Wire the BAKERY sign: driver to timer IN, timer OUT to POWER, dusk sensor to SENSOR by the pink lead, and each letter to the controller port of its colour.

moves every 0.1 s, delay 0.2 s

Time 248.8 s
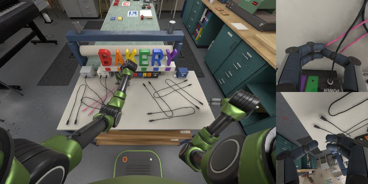C555 R623649331488587548402481509017t500483629i512517631m488516630e572657260 L472677387500600502400500502000t500506629i512497631m488498631e466636304 E500555

L511497496499503500500
L518496495500505500500
L521495494500505500500
L522495493500506500500
L523495493500506499500
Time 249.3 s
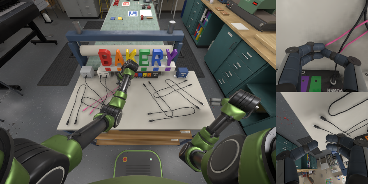C555 R623648331488587548402481509017t500483629i512517631m488516630e572657260 L475676386500600501400500505000t500506629i512497631m488498631e467636303 E500555

L524495493500506499500
L524495493500507499500
L525495492500507500500
L526495492500508500500
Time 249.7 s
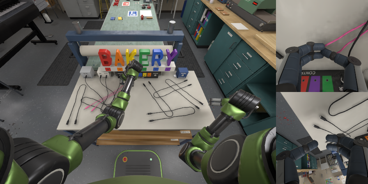C555 R623649331488587548402481509017t500483629i512517631m488516630e572657260 L482675385500600501401500511000t500506629i512497631m488498631e470636302 E500555

L526495492500508500500
L527495492500508500500
L527495492500508500500
L528495491500509500500
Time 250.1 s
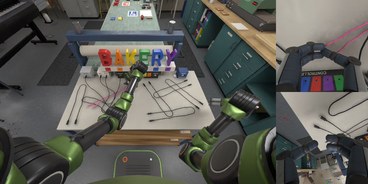C555 R623649331488587548402481509017t500483629i512517631m488516630e572657260 L491673383500600501402500519000t500506629i512497631m488498631e474636301 E500555

L528496491500509499500
L529496490500509499500
L530496490500508499500
L531497490500507500500
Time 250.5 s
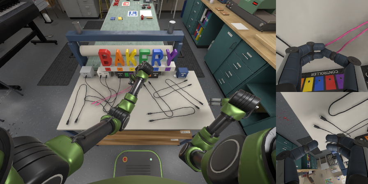C555 R623649331488587548402481509017t500483629i512517631m488516630e572657260 L499672380500600501404500528000t500506629i512497631m488498631e477635300 E500555

L531497490500506500500
L531498490500506500500
L531497490501506500500
L531498489500506500500
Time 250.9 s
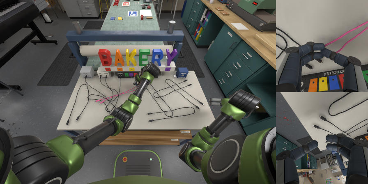C555 R623649331488587548402481509017t500483629i512517631m488516630e572657260 L509671378501600501407500536000t500506629i512497631m488498631e481635298 E500555

L531498489500506500500
L531498489500506499500
L531498489500506499500
L531499490500505499500
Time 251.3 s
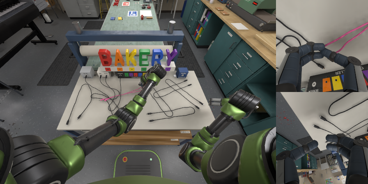C555 R623649331488587548402481509017t500483629i512517631m488516630e572657260 L519671375500600501409500542000t500506629i512497631m488498631e486633297 E500555

L532499490500505500500
L532499489500505500500
L532499489
L531499489501503499500
